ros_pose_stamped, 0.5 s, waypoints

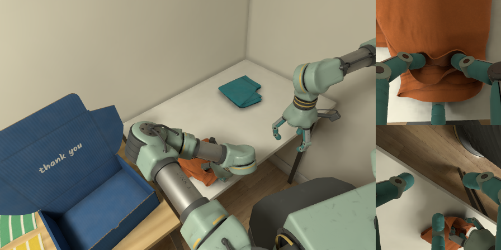R 384 -118 179, 0 0 -100, -43 90 0, 68, tips 0 -42 147, 36 21 147, -37 21 147. L 464 136 37, 54 18 -82, 63 -74 25, 38, tips 0 27 147, 23 -14 147, -24 -14 147. Base. Camera -13 298 785, 70 -13 -71, -29 -95 -11
right_pose: {position: {x: 0.3836, y: -0.1177, z: 0.1795}, orientation: {x: -0.218, y: 0.976, z: 0.000, w: 0.001}}
right_gripper: {position: 0.0677}
right_thumb: {thumb_x: 0.0000, thumb_y: -0.0416, thumb_z: 0.1468}
right_index: {index_x: 0.0363, index_y: 0.0209, index_z: 0.1466}
right_middle: {middle_x: -0.0365, middle_y: 0.0208, middle_z: 0.1468}
left_pose: {position: {x: 0.4637, y: 0.1356, z: 0.0368}, orientation: {x: 0.884, y: 0.361, z: 0.297, w: 0.018}}
left_gripper: {position: 0.0379}
left_thumb: {thumb_x: 0.0000, thumb_y: 0.0265, thumb_z: 0.1467}
left_index: {index_x: 0.0232, index_y: -0.0135, index_z: 0.1465}
left_middle: {middle_x: -0.0238, middle_y: -0.0138, middle_z: 0.1470}
base: {forward: 0.0000, left: 0.0000, turn_left: 0.000}

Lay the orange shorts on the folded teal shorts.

right_pose: {position: {x: 0.3835, y: -0.1177, z: 0.1794}, orientation: {x: -0.218, y: 0.976, z: 0.001, w: 0.001}}
right_gripper: {position: 0.0679}
right_thumb: {thumb_x: 0.0000, thumb_y: -0.0417, thumb_z: 0.1468}
right_index: {index_x: 0.0363, index_y: 0.0208, index_z: 0.1467}
right_middle: {middle_x: -0.0363, middle_y: 0.0215, middle_z: 0.1468}
left_pose: {position: {x: 0.4326, y: 0.1279, z: 0.0451}, orientation: {x: 0.899, y: 0.368, z: 0.236, w: 0.014}}
left_gripper: {position: 0.0368}
left_thumb: {thumb_x: 0.0000, thumb_y: 0.0260, thumb_z: 0.1467}
left_index: {index_x: 0.0231, index_y: -0.0128, index_z: 0.1466}
left_middle: {middle_x: -0.0236, middle_y: -0.0136, middle_z: 0.1469}
